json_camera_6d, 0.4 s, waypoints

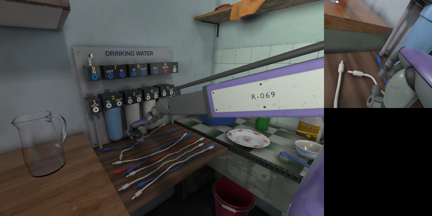R -138 167 763, -19 97 11, -96 -21 18, 1, tips 17 33 104, 18 63 104, 7 36 87, -9 31 78, -18 32 70. Base. Camera 462, -3 -95 -31
{"arm": {"position": [-0.138, 0.167, 0.763], "rotation": [-0.201, 0.075, -0.977, -0.961, -0.210, 0.181], "gripper": 0.001, "thumb": [0.017, 0.033, 0.104], "index": [0.018, 0.063, 0.104], "middle": [0.007, 0.036, 0.087], "ring": [-0.009, 0.031, 0.078], "little": [-0.018, 0.032, 0.070]}, "base": [0.000, 0.000, 0.000]}

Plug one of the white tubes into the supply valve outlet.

{"arm": {"position": [-0.145, 0.163, 0.764], "rotation": [-0.201, 0.071, -0.977, -0.961, -0.207, 0.183], "gripper": 0.002, "thumb": [0.017, 0.033, 0.104], "index": [0.018, 0.063, 0.104], "middle": [0.007, 0.036, 0.087], "ring": [-0.009, 0.031, 0.078], "little": [-0.018, 0.033, 0.070]}, "base": [0.000, 0.000, 0.000]}
